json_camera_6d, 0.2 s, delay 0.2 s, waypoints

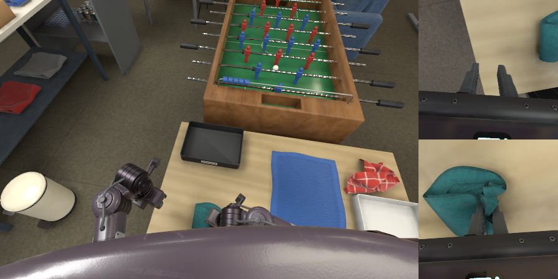R 29 315 740, -17 44 88, 86 51 -8, 11. L -188 218 698, 6 55 83, 90 33 -29, 30. Base. Camera 816, 0 -53 -85
{"right": {"position": [0.029, 0.315, 0.740], "rotation": [0.486, -0.741, 0.463, 0.857, 0.509, -0.084], "gripper": 0.011}, "left": {"position": [-0.188, 0.218, 0.698], "rotation": [0.432, -0.766, 0.476, 0.900, 0.330, -0.285], "gripper": 0.030}, "base": [0.000, 0.000, 0.000]}

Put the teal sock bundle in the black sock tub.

{"right": {"position": [0.029, 0.318, 0.743], "rotation": [0.483, -0.742, 0.465, 0.860, 0.502, -0.091], "gripper": 0.005}, "left": {"position": [-0.188, 0.217, 0.698], "rotation": [0.432, -0.766, 0.476, 0.900, 0.331, -0.285], "gripper": 0.030}, "base": [0.000, 0.000, 0.000]}
